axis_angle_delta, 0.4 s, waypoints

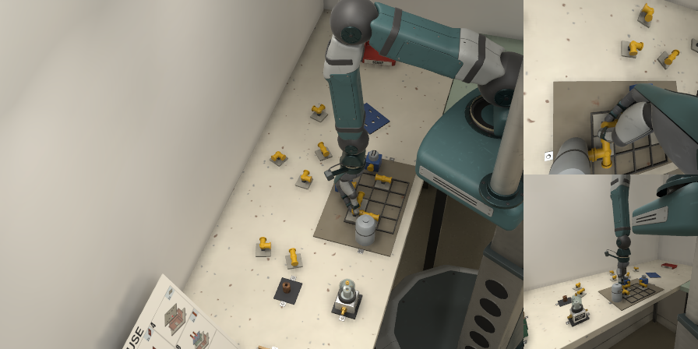R 300 194 838, -56 22 -80, 75 -29 -60, 5, tips 15 33 125, 16 61 125, 7 45 65. Base. Camera -383 1043 2315, 50 -40 -77, -71 -70 -9

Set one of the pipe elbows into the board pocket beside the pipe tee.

position: 0.0 0.0 -0.3; gripper: 0.0; thumb: 0.1 0.7 -0.2; index: 0.1 -0.6 -0.2; middle: 0.0 0.0 0.0
base: 0.0 0.0 0.0
